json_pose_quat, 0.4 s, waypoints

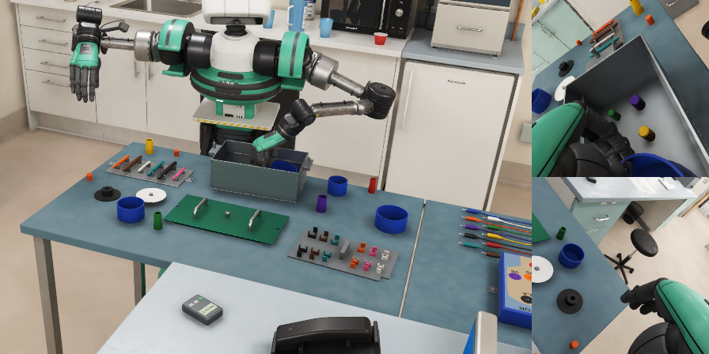R 449 -329 1117, 0 1 -100, 97 26 0, 96, tips 15 -12 123, 21 106 124, 4 106 125, -13 107 122, -28 104 102. L 390 179 913, 0 0 -100, -12 99 0, 0, tips 15 -41 124, 23 -52 125, 6 -51 125, -10 -42 57, -22 -41 52. Base. Camera 2094 465 1750, -88 -14 -45, -19 98 6
{"right": {"position": [0.449, -0.329, 1.117], "rotation": [0.003, -0.609, -0.793, -0.001], "gripper": 0.096, "thumb": [0.015, -0.012, 0.123], "index": [0.021, 0.106, 0.124], "middle": [0.004, 0.106, 0.125], "ring": [-0.013, 0.107, 0.122], "little": [-0.028, 0.104, 0.102]}, "left": {"position": [0.390, 0.179, 0.913], "rotation": [0.002, -0.063, 0.998, 0.002], "gripper": 0.000, "thumb": [0.015, -0.041, 0.124], "index": [0.023, -0.052, 0.125], "middle": [0.006, -0.051, 0.125], "ring": [-0.010, -0.042, 0.057], "little": [-0.022, -0.041, 0.052]}, "base": [0.000, 0.000, 0.000]}

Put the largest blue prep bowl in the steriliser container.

{"left": {"position": [0.392, 0.179, 0.895], "rotation": [0.018, -0.063, 0.998, 0.007], "thumb": [0.016, -0.056, 0.118], "index": [0.021, -0.045, 0.122], "middle": [0.005, -0.044, 0.122], "ring": [-0.010, -0.042, 0.056], "little": [-0.021, -0.041, 0.052]}}
